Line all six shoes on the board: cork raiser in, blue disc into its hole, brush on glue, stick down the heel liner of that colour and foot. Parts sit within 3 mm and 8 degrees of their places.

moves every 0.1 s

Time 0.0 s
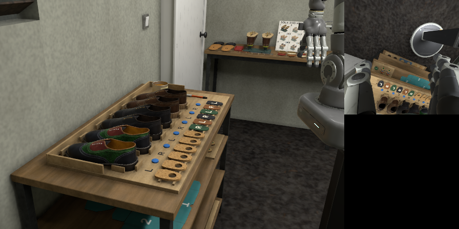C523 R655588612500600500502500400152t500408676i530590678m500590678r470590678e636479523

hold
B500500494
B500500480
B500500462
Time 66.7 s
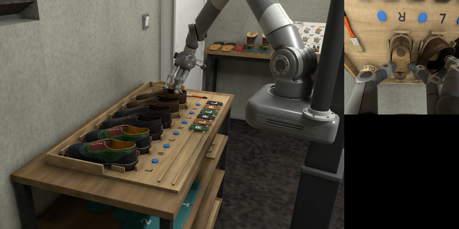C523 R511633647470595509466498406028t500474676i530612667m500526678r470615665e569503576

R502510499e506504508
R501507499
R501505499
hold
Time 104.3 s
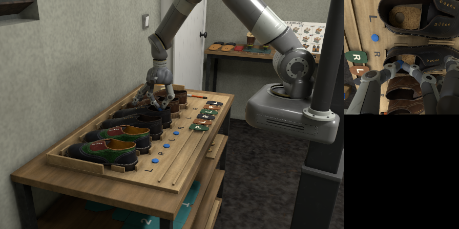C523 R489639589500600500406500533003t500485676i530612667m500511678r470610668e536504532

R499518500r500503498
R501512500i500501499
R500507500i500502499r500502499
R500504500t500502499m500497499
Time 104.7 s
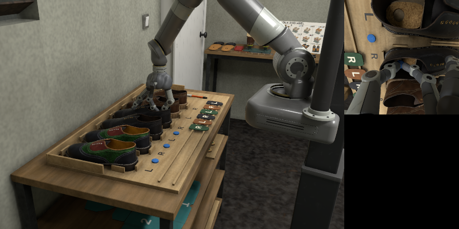C523 R489644589500600500406500533003t500485676i530614666m500511678r470614666e534506534

Ri500501499r500501499
R501499500i500503498m500498499r500503498
R501498500t500501500i500507494m500501500r500507494
R500495500t500499500i500510492m500502500r500510492
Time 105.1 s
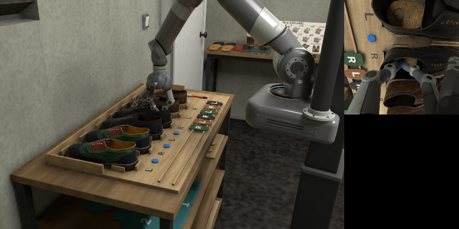C523 R489644589500600500406500533003t500485676i530619662m500512678r470618662e534506534

R500492500t500498500i500506495m500504500
R500488500i500505496
R500484500t500496500i500503497m500504500
R500479500m500503500
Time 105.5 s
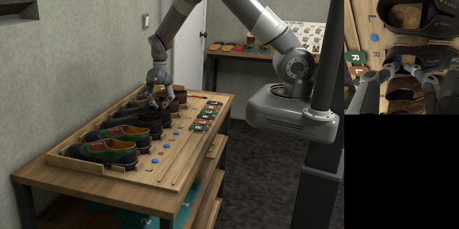C523 R489638589500600500406500533010t500482676i530622659m500516678r470625657e536504533

R500478500t500497500i500502498
R500485500i500504496
Rm500501500
Ri500504496
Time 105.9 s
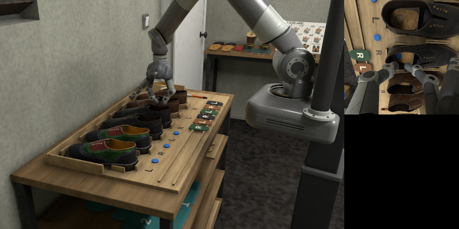C523 R489633589500600500406500533014t500480676i530622659m500517678r470625657e539501531

Ri500504496
R501499499500499500500
R502497497500494500500i500503497
R505494494500488500500
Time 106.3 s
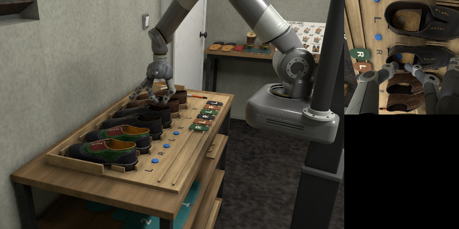C523 R490632588500600500404500527014t500480676i530622660m500518678r470625657e540500531

R509490490500480500500e513488496
R511487486500474500500
R513489482500469500500
R515493482500465500500
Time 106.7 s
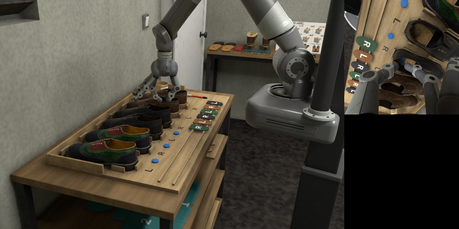C523 R495627581500600500401500485014t500480676i530621660m500518678r470625657e547494530

R515496482500463500500i500503497
R515499481500464499500
R515505481500464499500
R515512482500465500500i500503497
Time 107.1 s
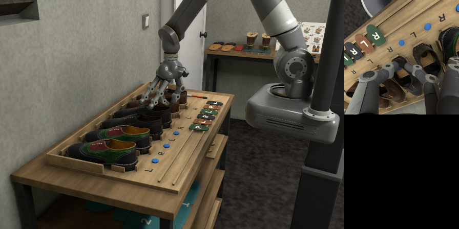C523 R501628573500600500424500435014t500480676i530620661m500518678r470625657e556489531

R514522483500467500500
R512530484500470500500
R510533487499476499500i500503497e487509508
R508529490500482500500
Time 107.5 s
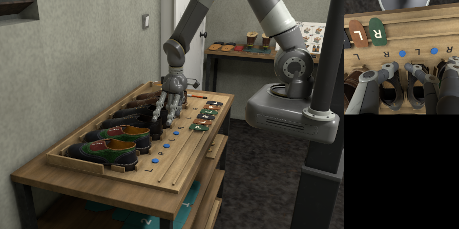C523 R506639567500600500454500411014t500480676i530619662m500518678r470625657e554490534

R505521493500487500500i500503497
R504513496500492500500i500503497
Ri500503497
R500501500
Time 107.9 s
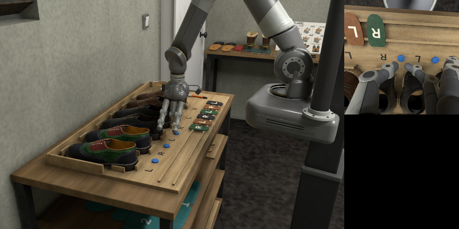C523 R508646565500600500467500406014t500480676i530616664m500518678r470625657e551493536

Ri500505496
R500500500
hold
Ri500505496
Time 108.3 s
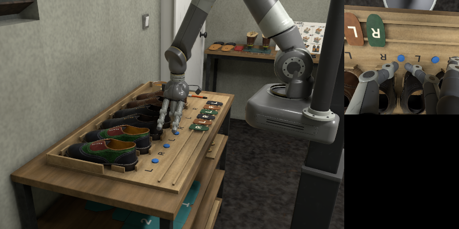C523 R507646565500600500467500406014t500480676i530621661m500518678r470625657e551493536

Ri500505496
hold
R500501500
R501510500
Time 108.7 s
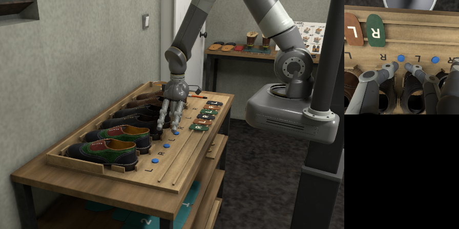C523 R507647565500600500467500406014t500480676i530624657m500518678r470625657e551493536

R501519500
R500521500
R500517499
R500512499
